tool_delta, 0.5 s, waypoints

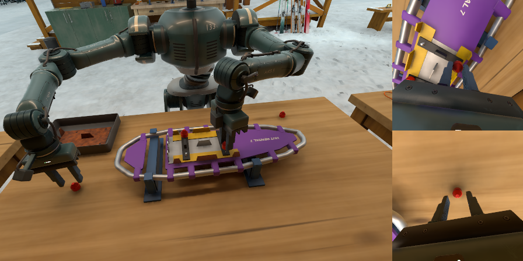R -395 455 340, 1 100 0, -97 0 -25, 40. L 71 381 401, 0 100 0, 40 0 -92, 23. Base. Camera 501, -3 64 77, 100 4 0

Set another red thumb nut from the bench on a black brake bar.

R500500512 L500500510500500500477 B500500500
